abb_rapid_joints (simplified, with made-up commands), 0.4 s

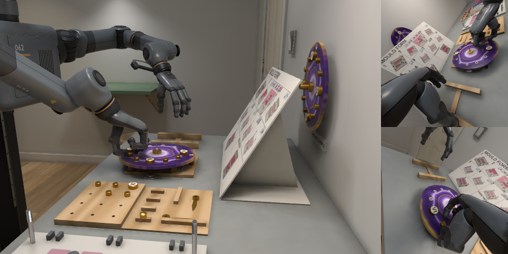R joints 89 83 -114 137 37 -31 61, 468 -119 31, 0 0 -100, 77 64 -1, 9, tips 17 29 107, 25 64 109, 6 43 75, -13 40 66. L joints 67 87 -70 115 -89 43 -173, 507 156 101, -1 0 -100, -80 60 0, 82, tips 17 3 124, 28 -96 124, 6 -96 125, -17 -96 121. Torso joints 624. Base. Camera 765 -876 313, -17 95 -25, 98 18 0
T_ROB_R: MoveAbsJ [88.7,83.1,-114.0,137.4,37.3,-30.8,61.2], v10, fine, tool0;
T_ROB_R: g_MoveTo 8.5;
T_ROB_R: Set_thumb [17.2,28.5,107.2];
T_ROB_R: Set_index [25.5,63.8,109.4];
T_ROB_R: Set_middle [5.6,43.3,74.9];
T_ROB_R: Set_ring [-13.1,40.2,66.4];
T_ROB_L: MoveAbsJ [66.7,87.3,-69.8,114.7,-89.2,43.2,-172.8], v10, fine, tool0;
T_ROB_L: g_MoveTo 82.1;
T_ROB_L: Set_thumb [17.1,2.9,123.6];
T_ROB_L: Set_index [28.1,-95.7,124.5];
T_ROB_L: Set_middle [5.6,-95.7,124.7];
T_ROB_L: Set_ring [-17.0,-96.1,121.0];
Set_torso [624.5];
Set_base [0.0,0.0,0.0];

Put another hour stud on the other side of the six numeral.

T_ROB_R: MoveAbsJ [93.6,90.7,-116.5,139.4,47.7,-28.5,49.4], v150, fine, tool0;
T_ROB_R: g_MoveTo 8.6;
T_ROB_R: Set_thumb [17.3,28.6,107.2];
T_ROB_R: Set_index [25.9,63.8,109.4];
T_ROB_R: Set_middle [5.6,43.3,75.1];
T_ROB_R: Set_ring [-13.2,40.1,66.0];
T_ROB_L: MoveAbsJ [66.8,87.2,-69.8,114.8,-89.4,43.3,-172.6], v10, fine, tool0;
T_ROB_L: Set_thumb [17.0,2.1,123.8];
T_ROB_L: Set_index [28.0,-95.9,124.5];
T_ROB_L: Set_middle [5.6,-95.9,124.7];
T_ROB_L: Set_ring [-17.1,-95.9,121.0];
